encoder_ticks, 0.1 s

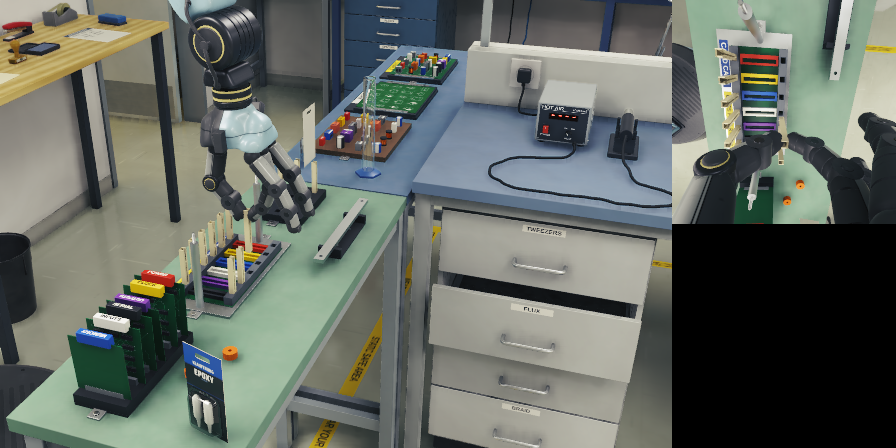R joints 17 31 -19 119 19 29 -9, 545 -314 886, 5 -4 -100, 76 -65 6, 1, tips 0 -13 175, 30 94 176, 0 11 177, -30 95 176. Torso joints 485. Camera 258 -1472 1470, 32 83 -46, 93 -36 0
2245,2403,1837,3403,2264,2374,1944,1,0,-13,175,30,94,176,0,11,177,-30,95,176,485

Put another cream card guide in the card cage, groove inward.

2263,2427,1856,3409,2279,2337,1928,0,0,15,159,30,95,176,0,-33,148,-30,95,176,485
